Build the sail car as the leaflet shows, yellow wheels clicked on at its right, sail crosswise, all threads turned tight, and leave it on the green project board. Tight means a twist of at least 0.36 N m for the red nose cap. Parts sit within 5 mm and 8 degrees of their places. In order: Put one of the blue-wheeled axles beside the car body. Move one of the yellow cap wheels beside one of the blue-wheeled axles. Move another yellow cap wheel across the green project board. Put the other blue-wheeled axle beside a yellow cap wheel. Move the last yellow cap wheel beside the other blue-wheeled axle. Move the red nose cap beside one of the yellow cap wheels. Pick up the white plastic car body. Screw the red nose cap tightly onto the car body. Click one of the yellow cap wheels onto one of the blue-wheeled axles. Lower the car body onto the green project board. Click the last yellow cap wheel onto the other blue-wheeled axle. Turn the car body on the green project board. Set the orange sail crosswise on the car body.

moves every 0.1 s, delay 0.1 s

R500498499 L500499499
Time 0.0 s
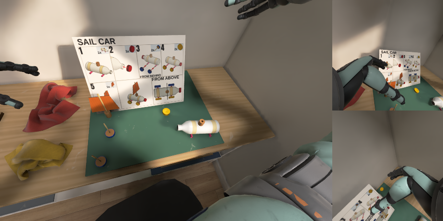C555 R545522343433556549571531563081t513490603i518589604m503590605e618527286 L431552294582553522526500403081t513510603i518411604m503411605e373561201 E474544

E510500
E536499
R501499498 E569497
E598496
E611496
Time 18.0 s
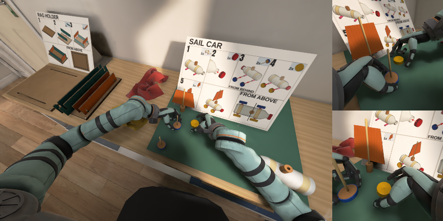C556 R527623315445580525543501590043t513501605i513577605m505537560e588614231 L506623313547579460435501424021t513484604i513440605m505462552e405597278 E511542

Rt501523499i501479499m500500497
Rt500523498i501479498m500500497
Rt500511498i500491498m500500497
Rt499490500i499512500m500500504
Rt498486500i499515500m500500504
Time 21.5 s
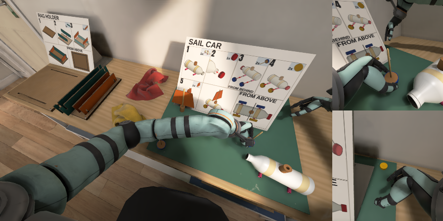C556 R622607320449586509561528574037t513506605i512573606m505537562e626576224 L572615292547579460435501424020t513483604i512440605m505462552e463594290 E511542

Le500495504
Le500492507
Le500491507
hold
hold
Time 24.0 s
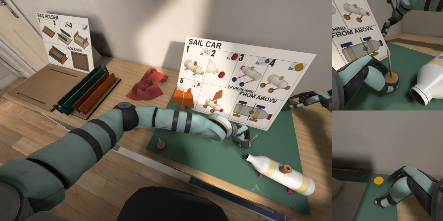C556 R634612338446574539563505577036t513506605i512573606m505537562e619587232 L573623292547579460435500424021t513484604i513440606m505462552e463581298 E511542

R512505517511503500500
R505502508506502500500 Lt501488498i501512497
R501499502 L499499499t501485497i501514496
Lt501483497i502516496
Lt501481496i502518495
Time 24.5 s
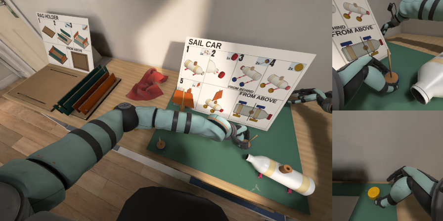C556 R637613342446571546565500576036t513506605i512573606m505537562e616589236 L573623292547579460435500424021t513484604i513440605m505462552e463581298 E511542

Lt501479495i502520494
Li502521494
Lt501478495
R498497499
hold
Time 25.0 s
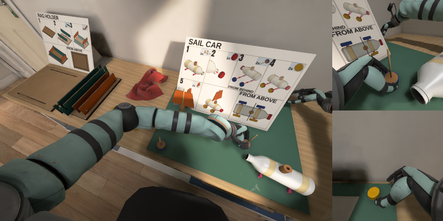C556 R636613342446571546565500576036t513506605i512573606m505537562e616589236 L573623292547579460435500424020t513484605i512440605m505462552e463581298 E511542

hold
hold
R496501502 Lt500488498i502512498
R493505504 Lt500499500i500501500
R490511507 Lt500501500i500499500
R488515510 Lt500501500i500498500
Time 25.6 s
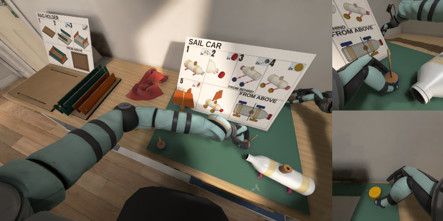C556 R635615343446571546565500576036t513506605i512573606m505537562e614590237 L573623292547579460435501424022t513485605i512440606m505462552e463581298 E511542

R487515510 Lt500501500i500498500
R488513508 Lt500502500i500497500
R492508506 Lt500507500i500490500m500501503
R495503503 L499498499t499511499i500485499m500500505
L497494501t499511499i500485499m500500505
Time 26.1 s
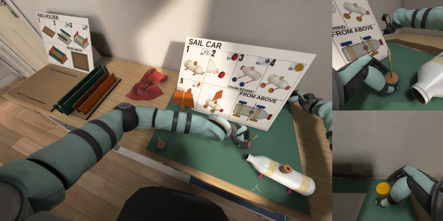C556 R630623348446571546565500576036t513506605i512573606m505537562e611593241 L573623292547579460435500424028t514490605i512435605m505463554e463581298 E511542

L493489504t499505499i500491499m500500505
L485482507500501501500t499499500i500500501m500500504
L477477509499501502500i501504501m500501504e482477516
L466475508498503504500i500504501
L457476505498505507500t500499500
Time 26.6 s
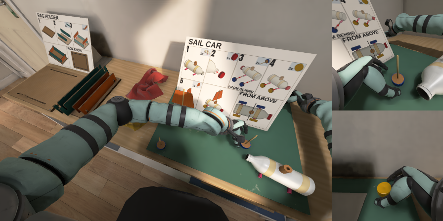C556 R629623348446571546565500576036t513506605i512573606m505537562e610593241 L562614296543580458433497426037t512495604i513426606m505463561e454573305 E511542

L449480503497507508500m500500501
R499498499 L444484503496510508500
L442489502496514507500
L441493502497517506500
L441495502498519503500
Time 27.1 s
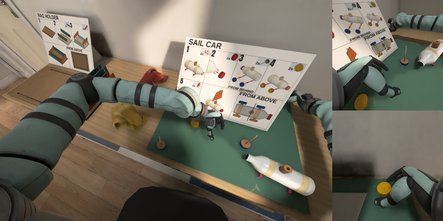C556 R630623348446571546565500576036t513506605i512573606m505537562e611593241 L536607297526582449423486438037t512494604i512427606m505463562e430557309 E511542

L441496502499522500500
L440499502500524497500
L441502501502524495500
L444506501503524493500
L449509500504523492500
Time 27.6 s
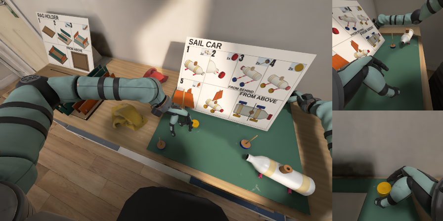C556 R630623348446571546565500576036t513506605i512573606m505537562e611593241 L504608298507583444404491473037t512494604i512427606m505463562e405559300 E511542

L461508500503518493500
L474506500502512496500
L487503500501506498500
hold
hold
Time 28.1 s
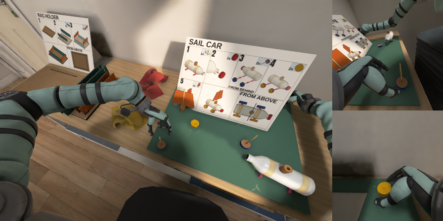C556 R630623348446571546565500576036t513506605i512573606m505537562e611593241 L488611298502585447400501497037t512494604i512427606m505463562e398562295 E511542

hold
hold
Ri501499500 L499503497
Rt500502500i501496500 L499507494
L499513490500501501500
R499498499t500503500i500496500 L499518487
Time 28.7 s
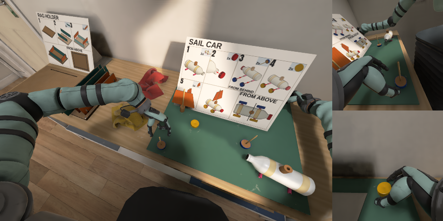C556 R630623348446571546565500576034t513507605i513571606m505537562e611593241 L488614297502585447400500497037t512494604i512427606m505463562e398564294 E511542

Rt500503500i500496500 L500518487
Rt500503500i500496500 L499515489
Rt500503500i500495500 L499510492
Rt500504500i500495500 L500505495
Rt500504500i500495500
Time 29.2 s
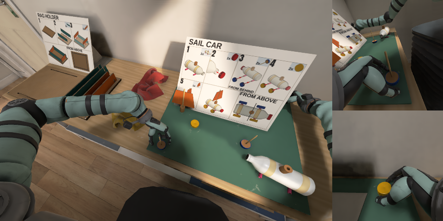C556 R630623348446571546565500576027t513511605i513564606m505537562e611593241 L488623292501585447400499497037t512494604i512427606m505463562e398568293 E511542

Rt500504500i500494500
Rt500504500i500494500
Rt500501500i500498500
Rt500508499i500492498m500500499 L499499499
Rt501516497i502485496m500500497
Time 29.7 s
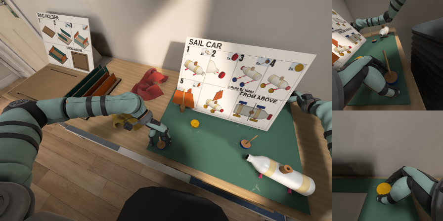C556 R630623348446571546565500576022t513513605i513560606m505537562e611593241 L488623291501585447400499497037t512494604i512427606m505463562e398568293 E511542

Rt501522495i502480494
Rm500500497
R499497499t502522494i503479493m500500497 Lt500497500i500501499
R499493499 Lt500495500i500503499
R499487498t502521495m500500497 Li500504500
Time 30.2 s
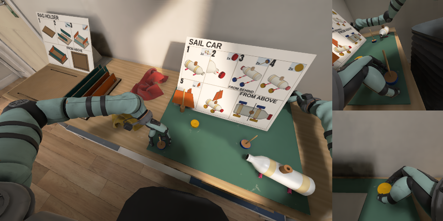C556 R630621348446571546565500576019t513516604i514559605m505537557e611592241 L488623291501585447400499497033t512491604i512429605m505463562e398568292 E511542

R500476495 Lt500495500i500506500
R501465492 Lt500495500i500506500
R502453487m500500498 Li500505500
R503446483 Lt500496500i500505500
R503443481 Lt500497500i500505500
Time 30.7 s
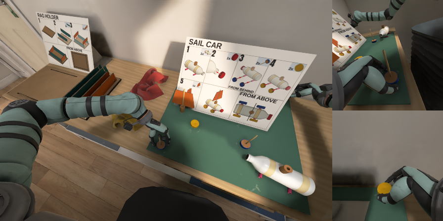C556 R631602343447571546565500576019t513516604i514559605m505537555e618586235 L488623291501585447400499497024t513486604i512436605m505463562e398568292 E511542

R502443479m500501498 Lt500496500i500505500
R500451472500498501500 Lt500501500i501500500
R497461465500495501500e513486475 Lt501493499i501507499m500500499
R494474455500492500500e510493466 Lt501485497i502514497m500500497
R491484447500490500500e507497457 Lt502479495i502520495
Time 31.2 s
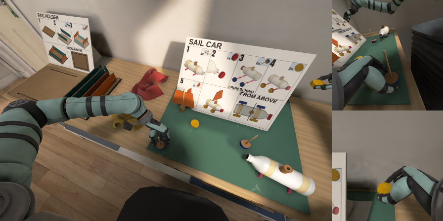C556 R630579323444571542559499580020t513516604i514559605m505538553e627577220 L488622291501585447400499497020t513484604i513439605m505463560e398568292 E511542

R489490443500489501500e503498454 Lm500500497
R486493443500489501500e498502456 Lt501480495i502520494m500500497
R478497453500489500500
R469502466499489500500 Lm500500497
R458508481499490501500 Lt502480495
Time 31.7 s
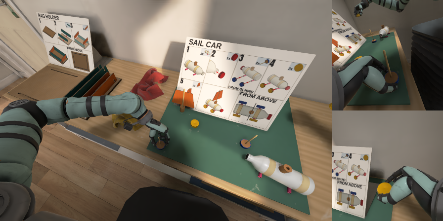C556 R618578299437571531544499590020t513516604i514559605m505538553e626579199 L488623292501585447400499497019t513483604i512440605m505463556e398569293 E511542

R448512493500491501500e493512496
R443513499500491501500e494514504 Lm500500498
R442514501500491501500e495513509
R441514502500491501500e495513512
R441514502500491500500e494513516 Lm500499498
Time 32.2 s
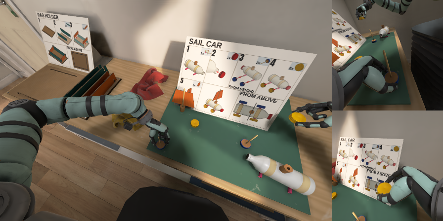C556 R587587298433571521529500596020t513516604i514559605m505538553e623585199 L488623292501585447400499497019t513483604i512440605m505463554e398568293 E511542

R441514502500491501500e493515520
R441514502500491501500e491518523
R441514502500492500500e488520527
R441514502500492500500e484522529
R440514502501491501500e480523531
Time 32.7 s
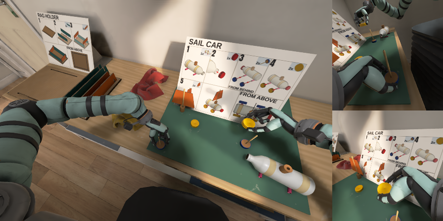C556 R558595299431571511515500599020t513516604i514559605m505538553e617595211 L488623292501585447400499497020t513483604i512440605m505462553e398568293 E511542

R440514502501491500500e476524532
R441515502500492500500e471524531
R443516502500492500500e467524527
R447522498500492500500
R453529495500492500500t503521495
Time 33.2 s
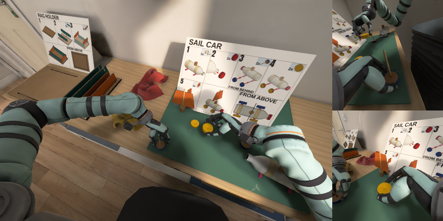C556 R525607299430571499499500600020t513516604i514559605m505538553e602608225 L488623292501585447400499497020t513483604i512440605m505462553e398569293 E511542

R464534492500494501500
R474535491500495501500
R485529494501497500500
R493520497
R497512498
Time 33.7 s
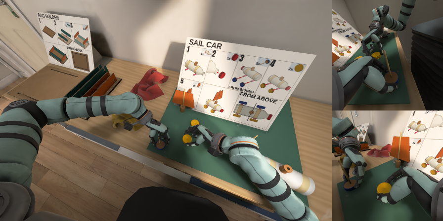C556 R515622296430571495493500600020t514516604i514559605m505538553e592615220 L488623292501585447400499497020t513483604i512440605m505462553e398569293 E511542

R500506499
R500501499
hold
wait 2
Lt500480495
hold
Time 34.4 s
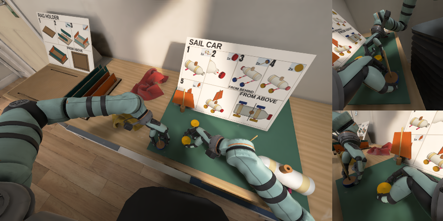C556 R515623296430571495493500600020t514516604i514559605m505538553e592615219 L488623292501585447400499497020t513483604i512440605m505462553e398569293 E511542

R501499499 L501499499
R501500499
hold
hold
Rt500511498i500489497
Rt499500500i500499500
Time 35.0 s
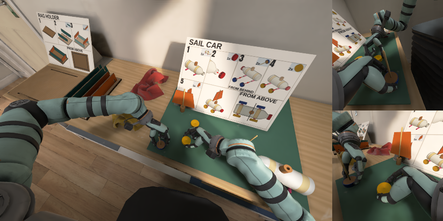C556 R515623296429571495493500600020t515515604i514559605m505538553e592615219 L489623292501585447400499497020t512483604i512440605m505462553e399569293 E511542

Rt500499500i500501500
Rt500499500i500502500
Rt500499500i500502500
Rt500498500i500503500
Rt499492500i500511500m500499504
Rt498492500i499513500m500500505
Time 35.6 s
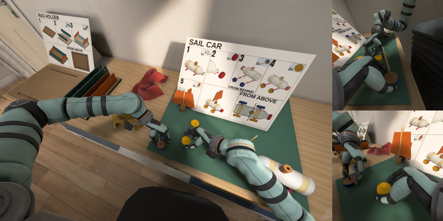C556 R515623296430571495493500600025t515512605i514561605m505538553e592615219 L489623292501585447400499497020t512483604i512440605m505462553e399569293 E511542

Rt497492500i498513500m500500505
Ri498509499m500500505
Rt497496499m500500504
Rt498504500i499498500m500499504 Lt502480495
Rt499513499i501487500m500499501
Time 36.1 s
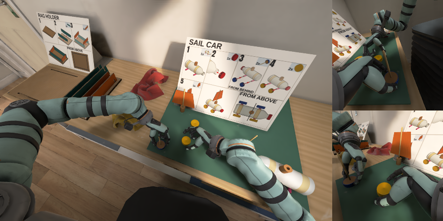C556 R515623296429571495493500600039t514505604i513575605m505537561e592615219 L489623292501585447400499497020t512483604i512440605m505462553e399569293 E511542

Rt500522498i502478499m500500497
Rt500522497i502478498m500500497 L500497499
Rt499511498i500488498m500500497 L501493499
R502497499t499510498m500500497 L506489499500499500500
R506493499t499506499i500494499 L513487499500497500500
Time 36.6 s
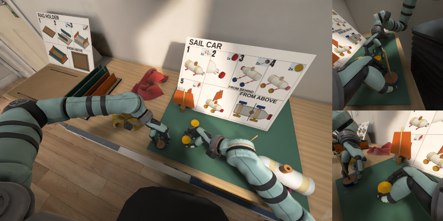C556 R516623296430571495493500600019t514517604i513562605m505537558e592615219 L490621292501585447400499497020t512483604i512440605m505462553e399568293 E511542

R512487501t500503500i500497500m500500497 L526488500500494500500
R520480503500501500500t500498500i500502500 L540492500500490500500
R527473506500503499500m500500501 L549495500500488500500
R533469510500506499500m500500504 L553494501501487499500
R537466513500508499500t499501500i500499500e522482510 L554492504501486499500
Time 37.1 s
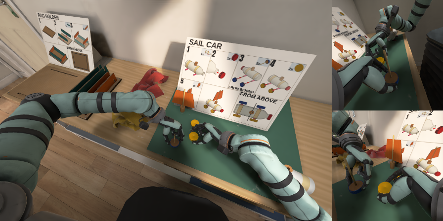C556 R526614298430572498496500600022t513516604i513564605m505537556e602608222 L509617292509585447402499482020t512483604i512440605m505462553e413569301 E511542

R540464515499510498500t500494500i500505500m500500504e522480512 L554488505501485499500
R541463517500511497500 L553486506501485500500
R541463518500511498500t500494500 L552485507501485500500
R540463518500511498500t500498500i500501500m500500502 L549490504501487499500
R540463518500511498500t500498500i500502500 L543499499501489499500
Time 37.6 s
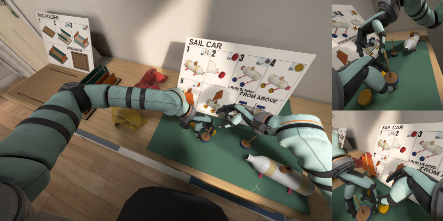C556 R548594308433574510515500599030t513510604i513569605m505537560e615595228 L538611296522585452410499457020t512483604i512440605m505462553e436566308 E511542

R539464517500511498500 L533511495501491499500
R537466516500511497500 L521521491
R530471514500509498500e510479509 L511523491
R520479509500506499500e505488507 L503520495
R511488505500503499500 L500513497500499500500
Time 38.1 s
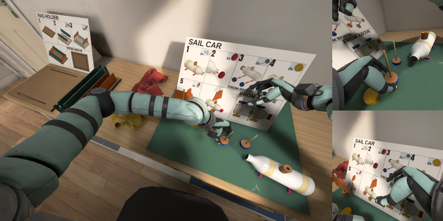C556 R568577318439576522533500594032t513509604i513570605m505537562e622581232 L551620293527585454414499449020t512483604i512440605m505462553e446574305 E511542

R503494502 L499507498
L499502499
hold
R499499499
hold
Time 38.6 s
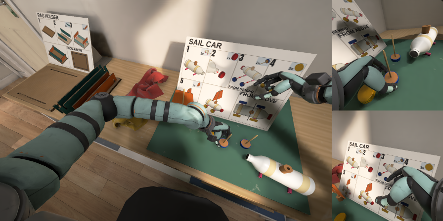C556 R570576319440577522535500594032t513509604i513570605m505537562e623580233 L552623293527585454415499448021t512484604i512440605m505462553e446576304 E511542

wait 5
Lt501490498i501510498
Lt499500500i500501500
Lt500501500i500499500
Lt500501500i500498500
Lt500502500i500498500
R498498499 Lt500502500i500497500
Lt500508500i500491500m500501504
Lt500508500i500489500m500500505
Lt500508500i500489500m500500505
Lt500505500i500491500m500500505
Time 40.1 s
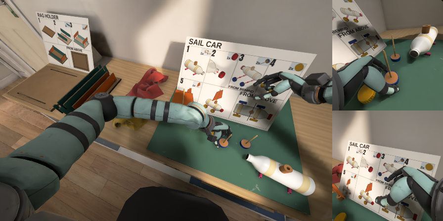C556 R569575319440577523535500594032t513509604i513570605m505537562e623580233 L552623293527585454415499448033t513492604i513431605m505463556e446576304 E511542

Lm500500504
Lt499502500m500501504
L498497500t500498500i500501500
L497492503t500488500i500512500m500501500
L492484507500500499500t501479498i501521499m500500497
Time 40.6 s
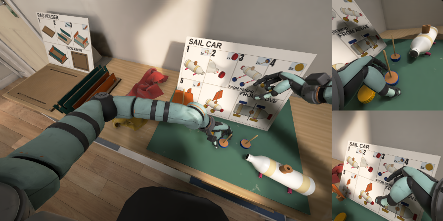C556 R569575319440577522535500594032t513509604i513570605m505537562e622580233 L551622294527585454415499448034t513493604i513428605m505464562e446575305 E511542

L485476512499499497500t501478497i501522497m500500497
L474472515497498493500t500506500i500494500m500500502
L462472516495497488500m500500503
L452473516492496484500m500500502
L446474516491496482500m500499501
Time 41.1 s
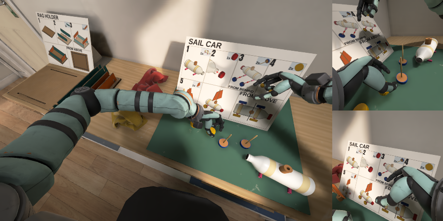C556 R569575319440576522535500594032t513509604i513570605m505537562e622580232 L538609301540578452417508444027t513488604i513432605m505464562e424571304 E511542

L444475516491495481500
L444476517492494481500
L444480518496492483500
L443485518502490487500
L443489519507487491500
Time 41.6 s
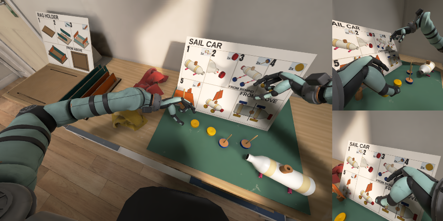C556 R569575319440576522535500594032t513509604i513570605m505537562e623580232 L506596312570555454433529432033t513492604i513429605m505463563e394577285 E511542

L443493520511485494500
L442496521513483496500
L442497521514482498500
L443498521515482498500
L443498520515483499500
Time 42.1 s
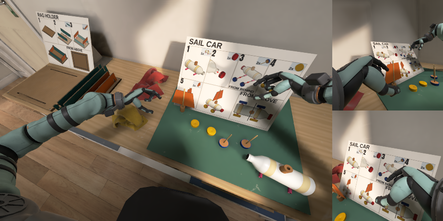C556 R569575319440576522535500594032t513509604i513570605m505537562e623580233 L478593323581557488455548425033t513492604i513429605m505463563e378581259 E511542

L442498518513485502500e491508462
L442497516509488507500e488494472
L441496513506491513500e485480480
L440495510503494518500e482466487
L440495508501496521500e482458491
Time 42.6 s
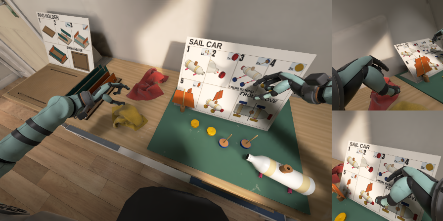C556 R570576319440577522535500594032t513509604i513570605m505537562e623580233 L446593333572567516464557426033t513492604i513429605m505463563e371575244 E511542

L441495507501496522500
L441494507500497523500
L441494507500497523500
L442495506500497522500
L444496506500496521500e497472500
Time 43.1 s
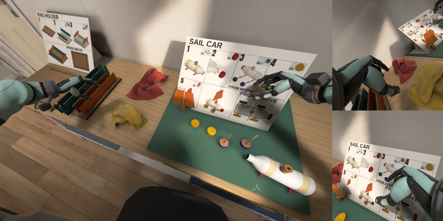C556 R570575319440577522535500594032t513509604i513570605m505537562e623580233 L410590337535591520447537424033t513492604i513429605m505463563e366557241 E511542

L453496505500497518500
L466496503500498514500
L480498501500498509500
L492499500
R501499499 L498498499
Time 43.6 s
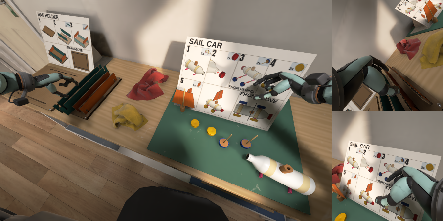C556 R570575319440577522535500594032t513509604i513570605m505537562e623580233 L393590339515597521443526422033t513492604i513429605m505463563e365550241 E511542

hold
hold
B500501498
B499504491
B498508481
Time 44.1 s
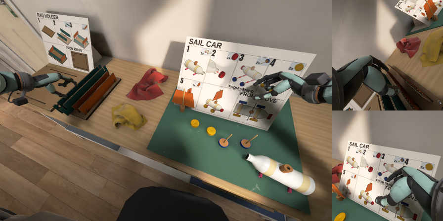C556 R570576319440577522535500594032t513509604i513570605m505537562e623580233 L393590339515597521443526422033t513492604i513429605m505463563e365550241 E511542

B497512471
B497516462
L499499499 B496520454
B496523446
B495526439
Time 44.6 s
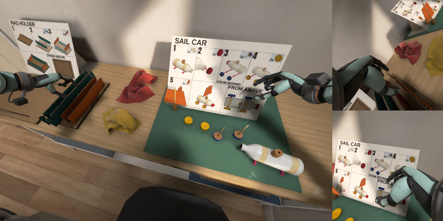C556 R570575319440577522535500594032t513509604i513570605m505537562e623580233 L393590339515597521443526422033t513492604i513429605m505463563e365550241 E511542

B495529433
B495531427
B495532424
B494533422
B494534420
